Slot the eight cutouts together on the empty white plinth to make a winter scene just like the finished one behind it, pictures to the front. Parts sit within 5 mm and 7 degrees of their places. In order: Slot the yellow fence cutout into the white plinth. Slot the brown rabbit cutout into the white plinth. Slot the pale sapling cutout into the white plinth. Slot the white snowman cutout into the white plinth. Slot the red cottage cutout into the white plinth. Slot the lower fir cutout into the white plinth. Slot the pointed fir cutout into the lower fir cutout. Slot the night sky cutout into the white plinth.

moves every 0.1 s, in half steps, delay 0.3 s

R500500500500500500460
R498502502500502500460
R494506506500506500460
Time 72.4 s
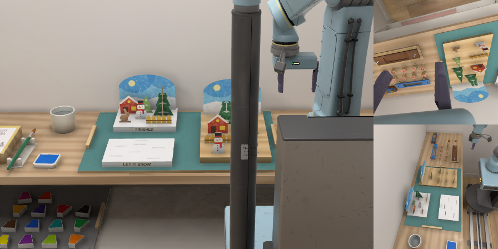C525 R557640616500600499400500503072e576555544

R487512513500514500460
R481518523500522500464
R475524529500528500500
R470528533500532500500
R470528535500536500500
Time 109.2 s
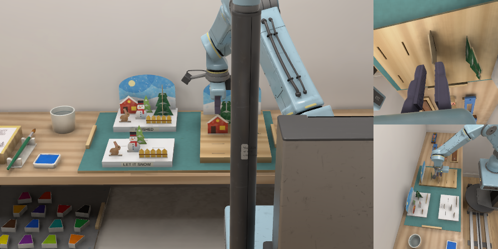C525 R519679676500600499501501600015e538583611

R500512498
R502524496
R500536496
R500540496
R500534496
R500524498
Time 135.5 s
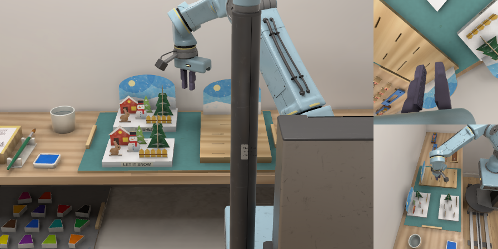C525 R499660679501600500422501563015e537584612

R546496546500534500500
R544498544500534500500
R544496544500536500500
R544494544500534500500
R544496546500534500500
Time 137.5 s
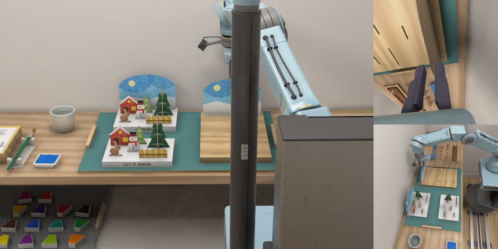C525 R531665712501600499501501600015e545604633

R500546498
R498540498
R498526498
R500510496
hold
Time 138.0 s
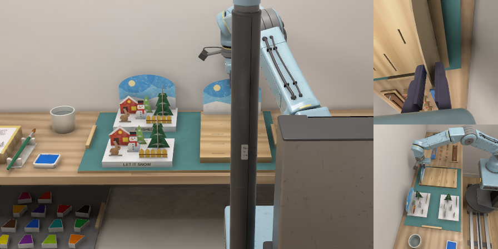C525 R532674711501600499501501600015e545604633

hold
R500500500500500500485
hold
hold
hold
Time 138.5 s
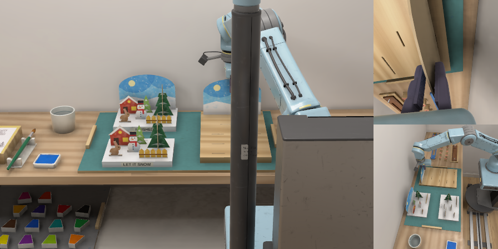C525 R532676711501600499501501600014e544605633

hold
hold
R500498500
R500490500
R500480500
R500466500
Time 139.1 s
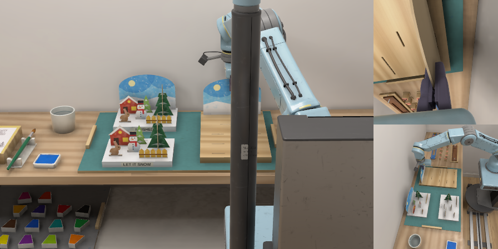C525 R532676711501600499501501600001e544605633

R496458498
R475454485
R449460468
R428474455
R416492446
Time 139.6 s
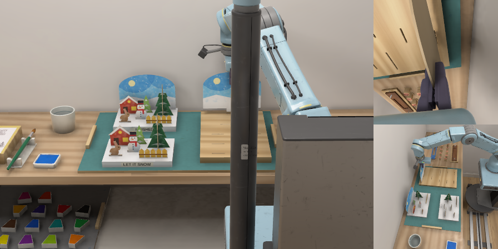C525 R531668710501600499501501600001e544602631

R410500444
R410500444
R412500444
R412500444
R410498444
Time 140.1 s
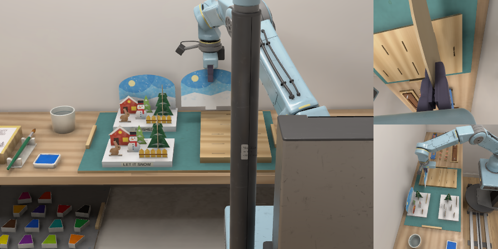C525 R509664697501600499501501600001e533595620

R410500444
R410500444
R411500442
R411500442
R414504446
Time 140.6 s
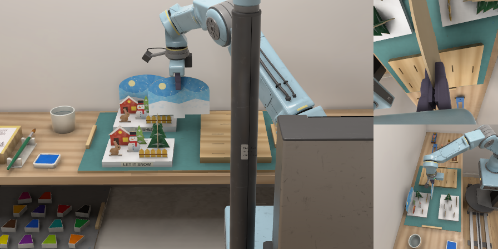C525 R485664681501600499501501600001e521593611

R434522459
R453538472
R479538487
R494528496
R500514500
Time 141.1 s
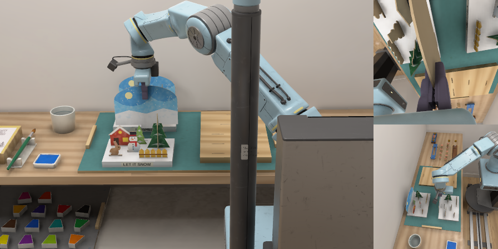C525 R464667667501600499501501600001e511597605

hold
hold
hold
R500502500500502500500
R500504500
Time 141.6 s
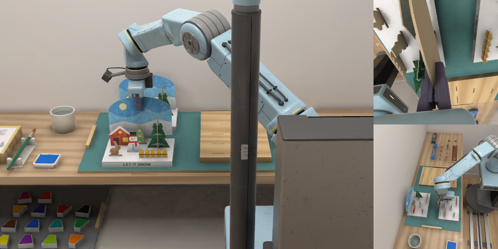C525 R462672666501600499501501600001e510598605

R500508500500502500500
R500510500
R500512500
R500514500
R500514500
R500510500
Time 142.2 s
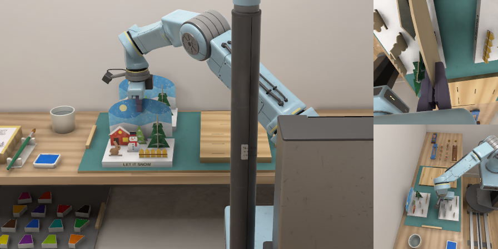C525 R462674666501600499503501600001e509599605

hold
R500502500
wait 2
R500502500500500500540
R500502500500500500540
R500502500500500500540
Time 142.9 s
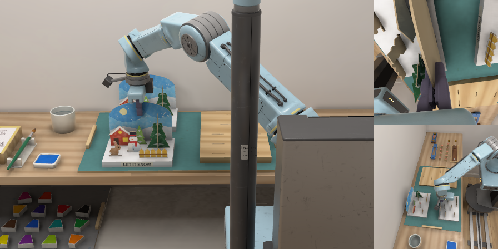C525 R462676666501600499503501600001e509599605

R500500500500500500540
R500500500500500500540
R500500500500500500532
hold
hold
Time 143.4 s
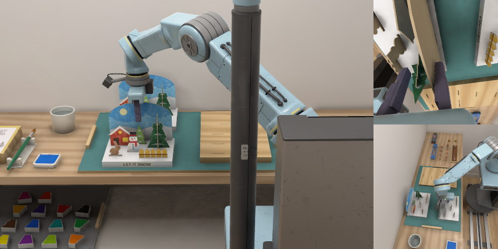C525 R462677666501600499502501600054e509599605

R500494502
R500486506
R500468506
R500448504
R504428502
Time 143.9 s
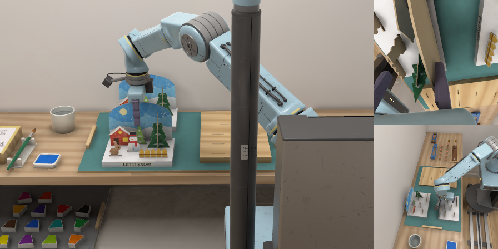C525 R462675667501600499503501600072e509599606

R508416498
R522412493
R543416486
R559432483e549440474
R563450479
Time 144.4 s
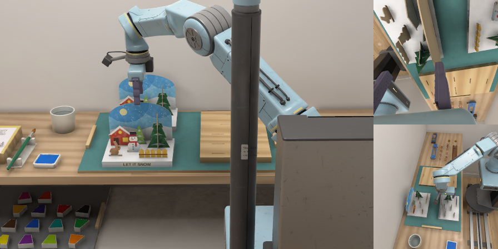C525 R464656667501600499502501600072e513593603

R555466482
R537478488
R518490495
R506496498
hold
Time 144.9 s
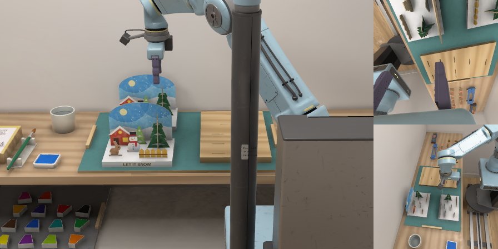C525 R479643662501600499502501600072e524580596

R500500500
hold
hold
hold
hold
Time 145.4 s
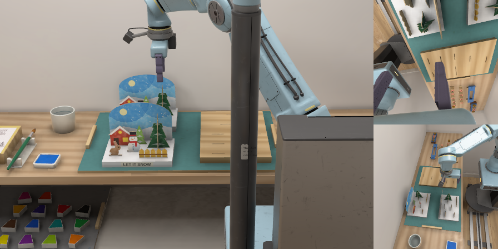C525 R480642662501600499503501600072e525579596

hold
hold
hold
hold
hold
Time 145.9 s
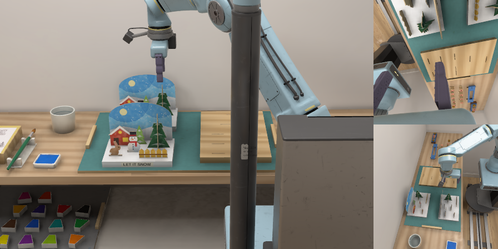C525 R479642662501600499503501600072e525579596

done
